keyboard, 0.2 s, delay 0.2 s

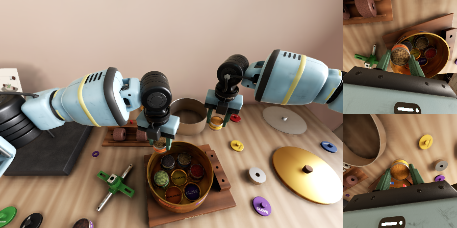R 170 403 377, -1 100 0, 95 0 -32, 48. L -37 403 278, 0 100 0, 95 0 -32, 48. Base. Head 0 44. Camera 554, 0 69 72, 100 0 0

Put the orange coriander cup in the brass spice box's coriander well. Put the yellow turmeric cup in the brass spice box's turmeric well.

R> x9 L> x9 B -42 -15 0.0
